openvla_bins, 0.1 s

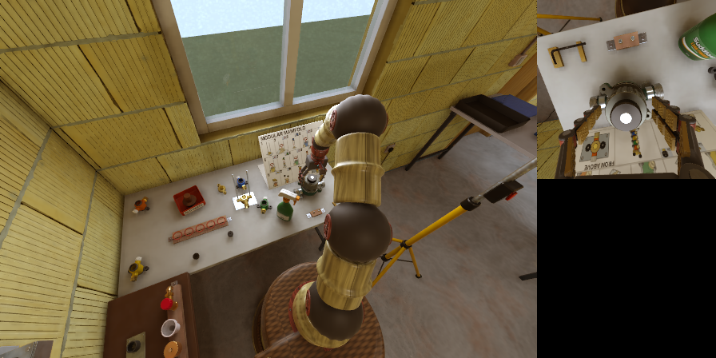R 228 7 1060, 1 61 79, -98 17 -12, 98. Base. Camera 945, 0 -61 -79

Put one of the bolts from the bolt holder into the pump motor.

128 128 128 128 128 128 201 128 128 128
